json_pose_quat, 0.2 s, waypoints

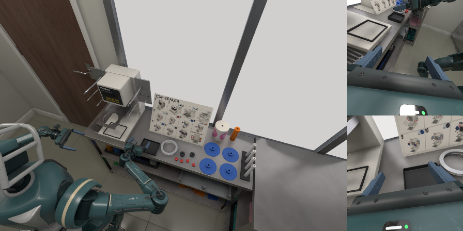R 512 -227 74, 91 0 -42, 0 -100 1, 110. L 379 163 77, 15 -93 -34, -99 -16 -1, 110. Base. Camera -13 -599 1077, 62 18 -76, 30 -95 3
{"right": {"position": [0.512, -0.227, 0.074], "rotation": [0.004, 0.842, 0.002, 0.539], "gripper": 0.110}, "left": {"position": [0.379, 0.163, 0.077], "rotation": [0.370, 0.621, -0.533, 0.439], "gripper": 0.110}, "base": [0.000, 0.000, 0.000]}

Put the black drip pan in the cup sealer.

{"right": {"position": [0.512, -0.228, 0.073]}, "left": {"position": [0.378, 0.163, 0.077], "rotation": [0.372, 0.623, -0.529, 0.440]}, "base": [0.000, 0.005, 0.002]}
